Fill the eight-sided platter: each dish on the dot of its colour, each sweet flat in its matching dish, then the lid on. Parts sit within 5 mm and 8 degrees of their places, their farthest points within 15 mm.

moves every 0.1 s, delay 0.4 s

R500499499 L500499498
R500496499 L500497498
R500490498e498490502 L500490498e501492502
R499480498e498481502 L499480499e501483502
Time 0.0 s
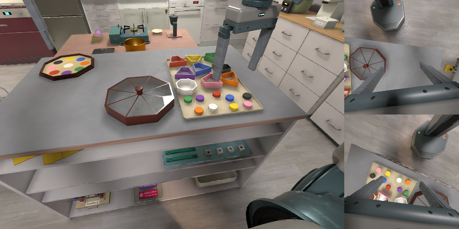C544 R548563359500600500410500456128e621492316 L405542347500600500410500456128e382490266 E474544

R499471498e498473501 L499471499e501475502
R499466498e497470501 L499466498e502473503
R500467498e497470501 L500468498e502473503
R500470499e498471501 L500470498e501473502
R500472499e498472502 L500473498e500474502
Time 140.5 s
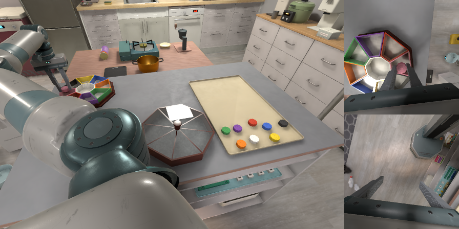C543 R633564189500600500453500588128e594493114 L361621420500600500408500461035e384556339 E562544

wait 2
L500503499
L500508499
L500514499
L500517499
L500517499
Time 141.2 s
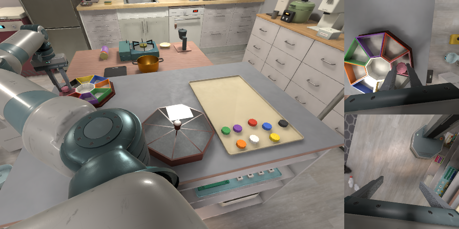C543 R633564189500600500453500588128e594493114 L361621420500600500408500461035e384556338 E562544

L500516499
L500512499
L500508499
L500504499
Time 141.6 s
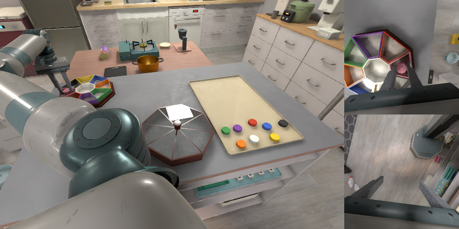C543 R633564189500600500453500588128e594493114 L361626420500600500408500461035e384558339 E562544

hold
hold
hold
L500499499500500500505
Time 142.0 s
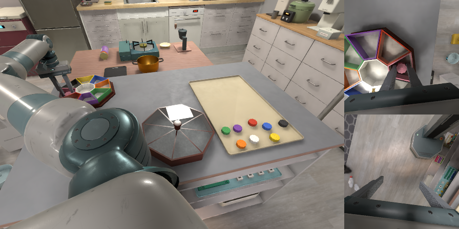C543 R633564189500600500453500588128e594493114 L361630420500600500408500461035e384560339 E562544

hold
hold
hold
L500494499
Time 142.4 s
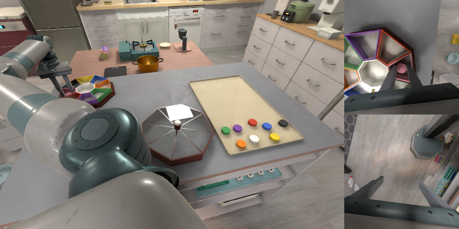C543 R633564189500600500453500588128e594493114 L361631420500600500408500461035e384560339 E562544

L500485499
L501471498
L504456497
L511449494
L524453490
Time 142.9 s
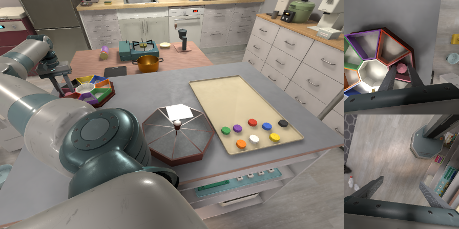C543 R633564189500600500453500588128e594493114 L361630420500600500408500461040e385560339 E562544

L539465484500500500505
L556479478500501500500
L568489473
L576496470500502500500
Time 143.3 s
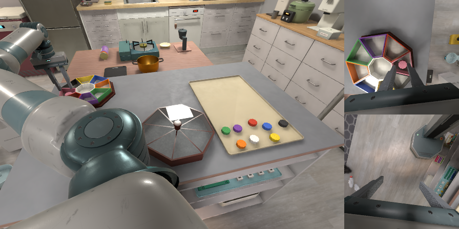C543 R633564189500600500453500588128e594493114 L363619420500600500408500461040e384555337 E562544

L579498468
L580500468500502499500
L580500468
L580500468499502498500e501506503
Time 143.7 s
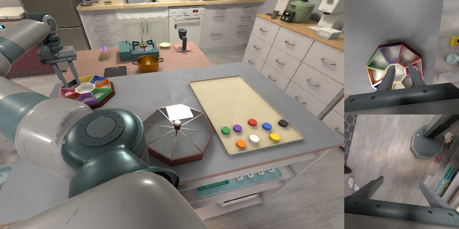C543 R633564189500600500453500588128e594493114 L381610413499600500408499462045e380551330 E562544

L581500468499502498500
L581500468
L581500469499502499500e509500521
L580500468499502499500e513502528
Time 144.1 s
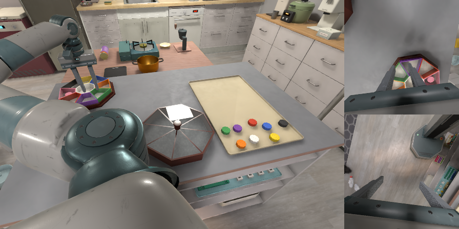C543 R633564189500600500453500588128e593493114 L407610403498600501407499464045e377552324 E562544

L580500468499502499500e517502534
L580500469e523500541
L581500469500502498500e527499545
L581499469e536500552
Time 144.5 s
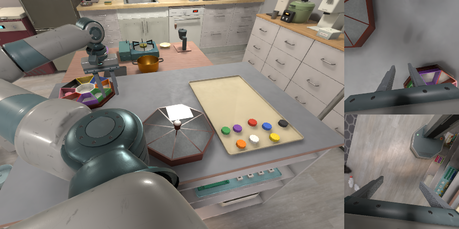C543 R633564189500600500453500588128e593493114 L434610394499600501406499466045e379552328 E562544

L581499469499502499500
L580499469499502499500
L580500468499502499500
L580500468499502499500
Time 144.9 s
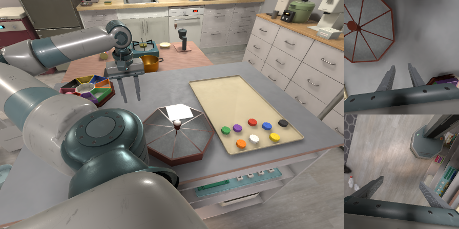C543 R633564189500600500453500588128e593493114 L460610384499600501405499467045e385552341 E562544

L580499468500502499500
L579499468500502499500
L579499468500502499500
L579499468499502499500
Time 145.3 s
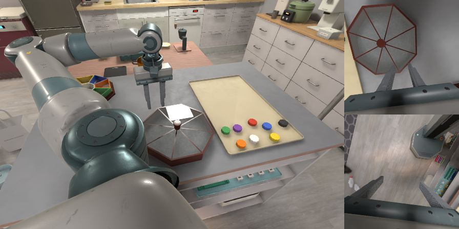C543 R633564189500600500453500588128e593492114 L486610374499600501405499469045e400551360 E562544

Re500500500 L579499469499502499500e597505536
L579499469e599504528
L578499469500502499500e599502520
L578499468e599502512
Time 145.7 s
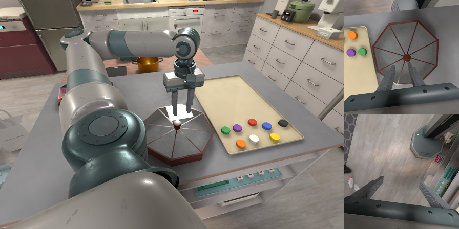C543 R633564189500600500453500588128e593493114 L509610365499600501404499471045e427552380 E562544

L576502469e594502504
L571507472500501499500
L561517476
L547531481
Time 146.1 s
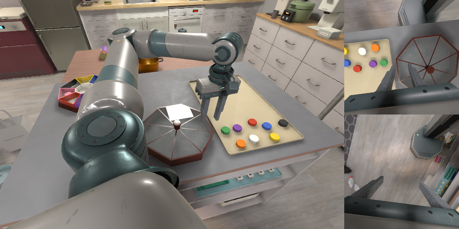C544 R632564188500600500453500588128e592492113 L539610354499600500404499473045e459553390 E562544

L532539487
L517539493
L507530497
L502517499
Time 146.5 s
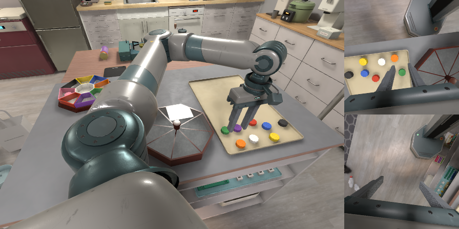C543 R632564188500600500453500588128e592492113 L561613346499600500403499474045e488554391 E562544

hold
hold
L499500500
hold
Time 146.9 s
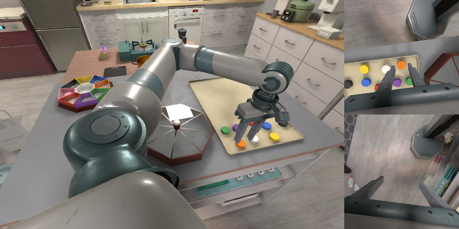C543 R632564188500600500453500588128e592493113 L568625343499600500403499474045e497561389 E562544

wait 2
L498499500
hold
L498500501
hold
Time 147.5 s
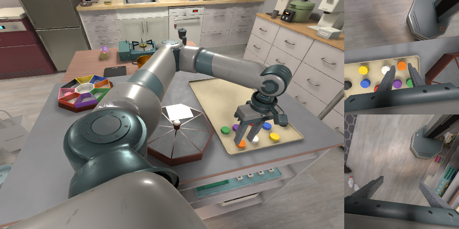C543 R632564188500600500453500588128e592493113 L568626343500600500403500474045e497562389 E562544

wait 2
L499504500
L499508499
L499513499
L499514500
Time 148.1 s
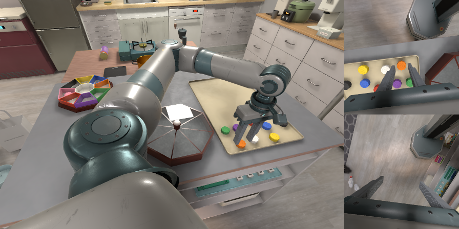C543 R632564188500600500453500588128e592493113 L568626344500600500403500474045e497562389 E562544

L499513500
L499510500
hold
hold
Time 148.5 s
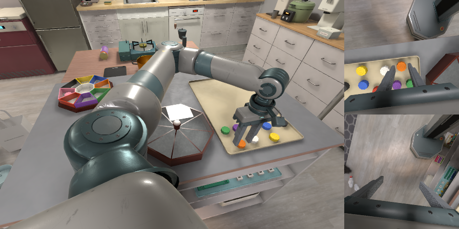C543 R632564188500600500453500588128e592493113 L568629343500600500403500474045e497563389 E562544

hold
L499499500500500500497
hold
L499499500500500500497
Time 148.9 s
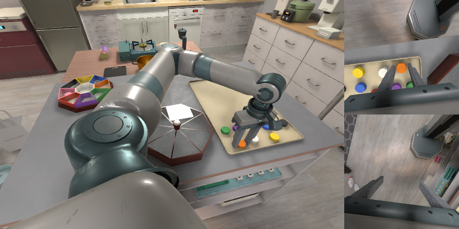C543 R632564188500600500453500588128e592493113 L568632344500600500403500474045e496565389 E562544

hold
L499499499500500500497
hold
L499500499500501500497
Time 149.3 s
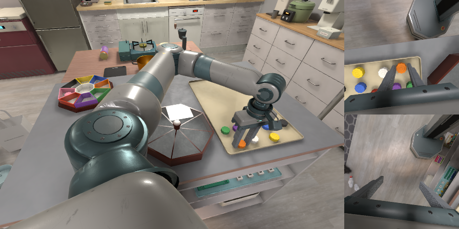C543 R632564188500600500453500588128e592493113 L568632344500600500403500474042e496565389 E562544

hold
hold
L499500500500500500497
hold
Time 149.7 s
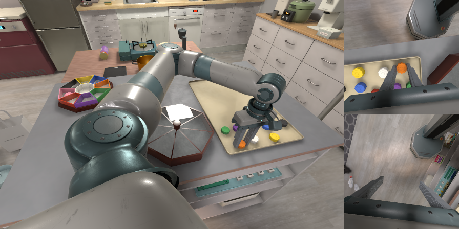C543 R632564188500600500453500588128e592493113 L568632343500600500403500474035e496565389 E562544

hold
L499489500
L499477500e502486501
L495459502
L489447505
L478446512
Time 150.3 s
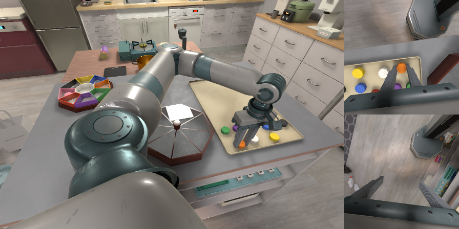C543 R632564188500600500453500588128e592493113 L568632343499600500403499475033e496565389 E562544

L466453519500499500500
L451468527
L439481534500498500500
L430491539500498500500
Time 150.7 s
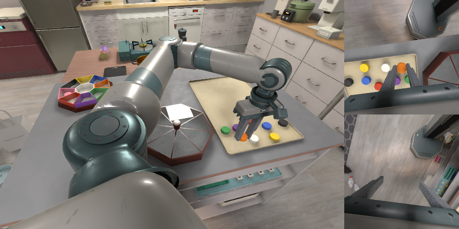C543 R632564188500600500453500588128e592493113 L566619345500600500403500475033e495559390 E562544

L425496542500498500500
L423498543500498500500
L423499543500498501500
L423500542500498501500
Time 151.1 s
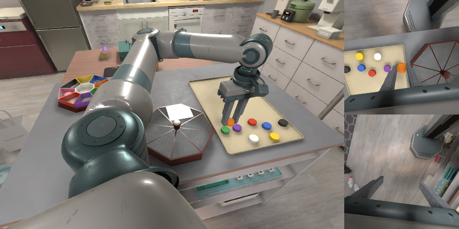C543 R632564188500600500453500588128e592493113 L553609352500600500403500474033e479554392 E562544

L423499542501498501500
L423499543501498501500
L423499543501498501500e426496459
L423499543500497501500e434498457
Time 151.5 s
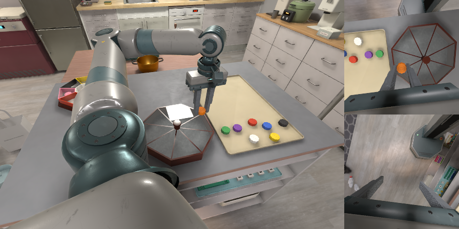C543 R632563188500600500453500588128e592493113 L526609368501600500404501471033e447553388 E562544

L423499543e442500457
L423499543500498500500e450500458
L423499542501498500500e457501460
L423499542501498501500
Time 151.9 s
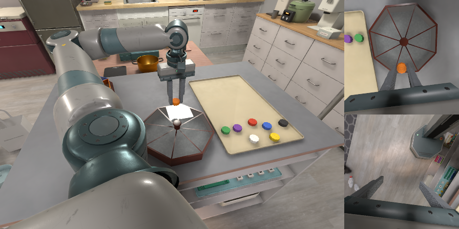C543 R633563189500600500453500588128e593493113 L500609382500600500405500469033e419551375 E562544

L423499543501498501500
L423499543501498501500e476498472
L423499543501497501500e481499477
L423499543e486500482
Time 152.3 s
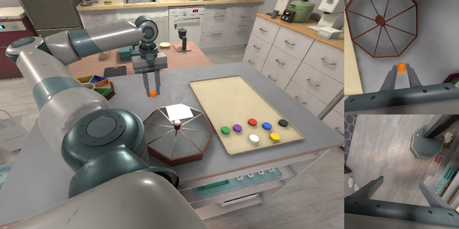C543 R633564189500600500453500588128e593493113 L475609396501600499406501467033e401551361 E562544

L423499543501498501500e492500490
L423499543501498501500e496501495
L424499543501498501500
L425500542501498501500
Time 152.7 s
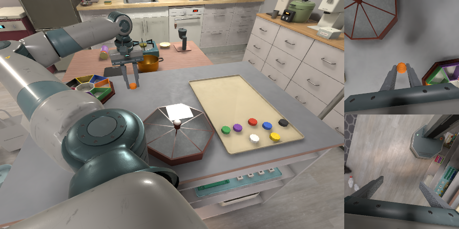C543 R633563189500600500453500588128e593492114 L450608411501600499407501464033e392550350 E562544

L428503541
L439512535
L453522527
L471529517
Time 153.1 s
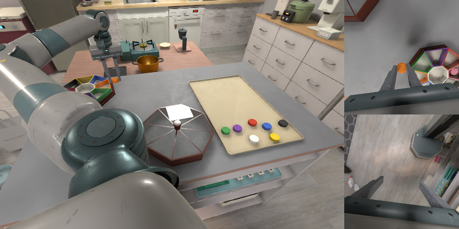C543 R633564189500600500453500588128e593493114 L428609423501600499407501463033e390551348 E562544

L485529510
L495520505
hold
L500502500
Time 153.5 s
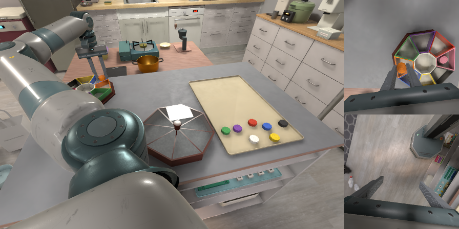C544 R633564189500600500453500588128e593493114 L405614435501600499408501461033e393551351 E562544

hold
hold
hold
hold
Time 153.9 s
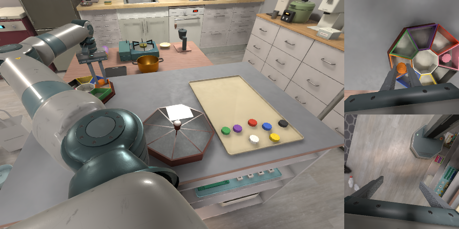C544 R633564189500600500453500588128e593493113 L403621437500600500408500462033e394553353 E562544

hold
L501498497
hold
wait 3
L500503499
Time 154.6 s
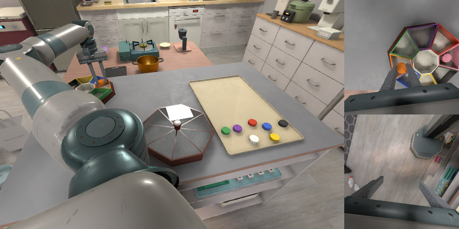C544 R633564189500600500453500588128e593493114 L403621437500600500408500462033e394553353 E562544

L500509499
L500514499
L499517498
L499517499e500508499
L499515498e500509500
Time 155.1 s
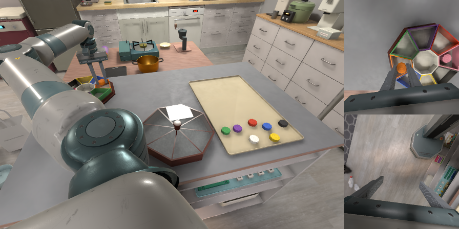C543 R633564189500600500453500588128e593493114 L403621437500600500408500462033e394553352 E562544

L499511499
L500507499
hold
hold
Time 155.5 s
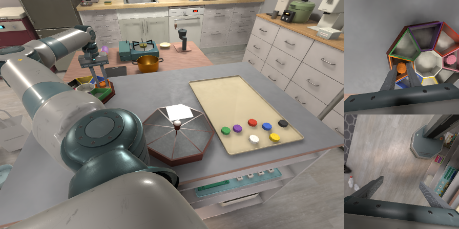C544 R633564189500600500453500588128e593493114 L403626437500600500408500462033e394555353 E562544

hold
hold
L499499499500500500506
hold
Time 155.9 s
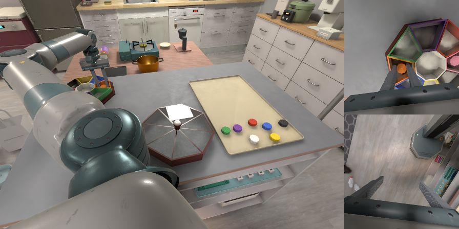C544 R633564189500600500453500588128e593492114 L403630437500600500408500462033e394556353 E562544

hold
hold
L500493498
L500483498
L501470498
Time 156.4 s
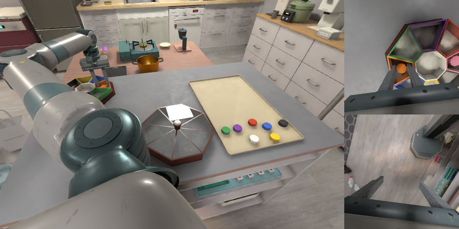C543 R633564189500600500453500588128e593492114 L403630437500600500408500462039e394556353 E562544

L504458497
L514456494
L528464490500502500500
L545476485500505500505
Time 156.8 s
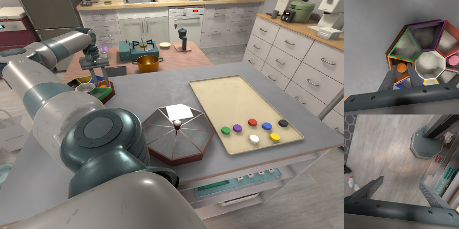C544 R633564189500600500453500588128e593492114 L403628437500600500408500462039e394556353 E562544

L562488481500508500500
L574494477500512499500e502503503
L580498474500516499500
L583499473500519499500
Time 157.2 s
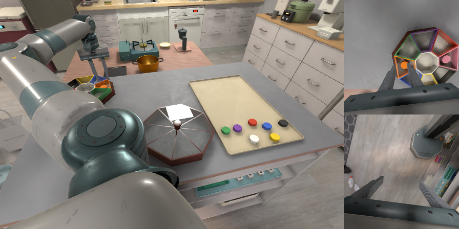C543 R633564189500600500453500588128e593493114 L409615435500600500407500462039e393552352 E562544

L583499473499520499500
L583499473499521499500e520502522
L584499473499522499500e525502526
L583499473499522499500e529504529
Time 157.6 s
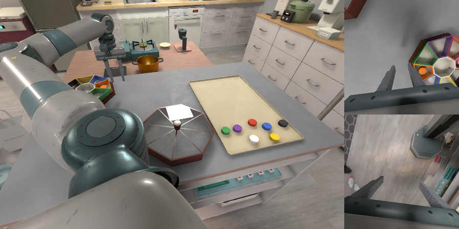C543 R633564189500600500453500588128e593493114 L432613429500600501403500476044e394552352 E562544

L583499473499522499500
L583499473500521499500
L583499473500521500500
L583499473500521500500
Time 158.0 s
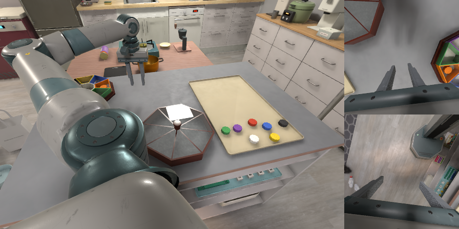C543 R633564189500600500453500588128e593492114 L460613420500600500400500500044e399551359 E562544

L583499473499522499500
L583499474499522499500
L583499474500522499500
L582499473500521499500
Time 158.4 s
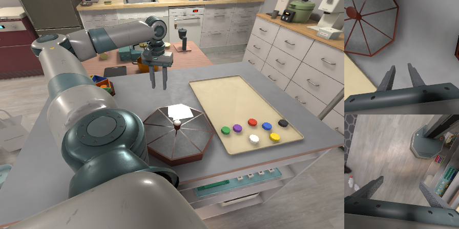C543 R633564189500600500453500588128e593492114 L487613412500600500403499524044e411552369 E562544

L582499473500521499500
L582498473500521499500e575502523
L583498474500521499500e579500519
L583498474500521499500e581500514
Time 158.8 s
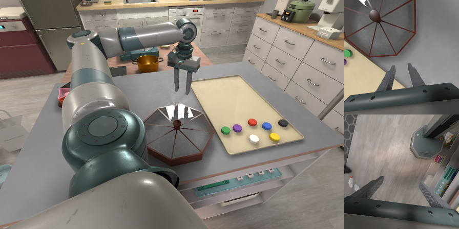C544 R633564188500600500453500588128e593492113 L511613405500600500410500545044e430552381 E562544

L583499474500522500500e583501509
L583499473500522500500e584501504
L582499473501522499500e584499498
L582499474501521499500
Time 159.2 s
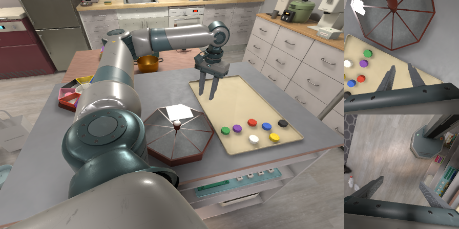C544 R632564188500600500453500588128e593493113 L542613396500600500426500567044e454554389 E562544

L582499474501521499500
L582499474500520499500
L582499473500519499500
L581500474500516499500
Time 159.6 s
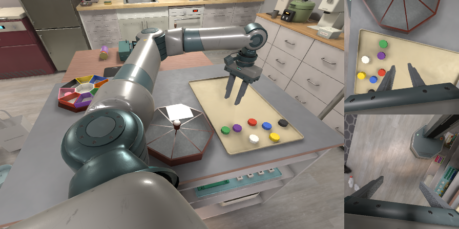C544 R632564188500600500453500588128e592493113 L569613388499600499445500583044e482553391 E562544

L579501475501512499500e580498465
L570509478501508499500e570500464
L557521482
L539530488
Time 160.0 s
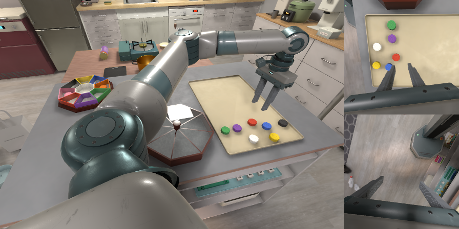C544 R632564188500600500453500588128e592493113 L597613380499600499465501594044e509554386 E562544

L522534494500501499500
L509528499
hold
L500506500
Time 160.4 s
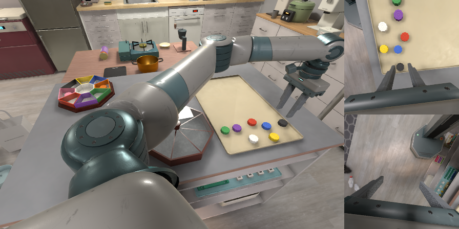C543 R632564188500600500453500588128e592493113 L618616373499600499474500597044e533554375 E562544

hold
hold
hold
hold
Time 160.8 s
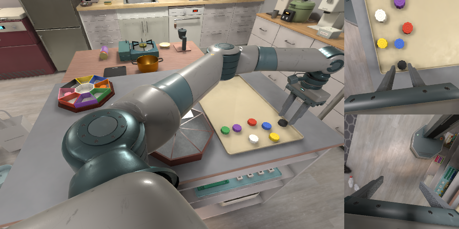C544 R632564188500600500453500588128e592493113 L624625372500600499475501597044e538558371 E562544

hold
L497499501
L497500502
hold
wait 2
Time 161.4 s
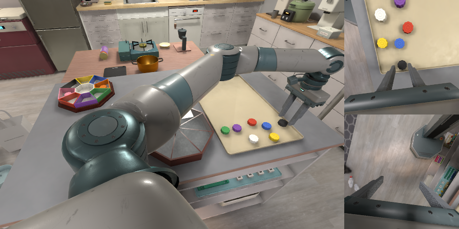C543 R632564188500600500453500588128e592493113 L624626372500600499475501597044e538559372 E562544

hold
L499503499
L498508499
L498513500
L499514500
L499513500
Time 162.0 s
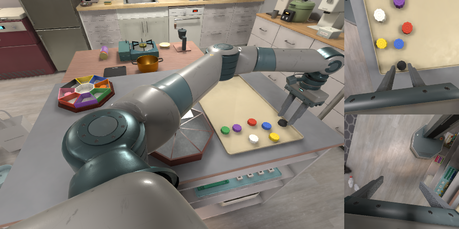C543 R632564188500600500453500588128e592493113 L623626372500600499475501597044e538559372 E562544

L499510500
hold
L499502500
hold
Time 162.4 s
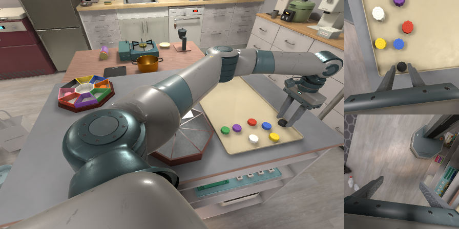C543 R632564188500600500453500588128e592493113 L623629372500600499475501597044e538561372 E562544

L499499500501500500497
hold
hold
L499499500500500500497
